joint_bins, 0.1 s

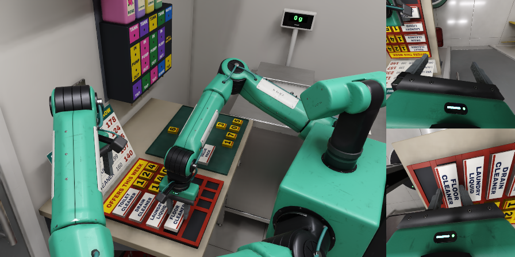R joints 110 0 -107 103 -74 69 -5, 432 120 949, 0 0 -100, 98 20 0, 43. L joints 128 59 -99 99 -67 109 -137, 520 360 1211, 0 0 -100, 0 100 0, 110. Torso joints 595. Camera 65 702 1730, 41 -72 -56, -85 -52 5

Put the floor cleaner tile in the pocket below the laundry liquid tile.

127 128 127 128 126 127 128 76 128 128 128 128 128 128 128 255 128
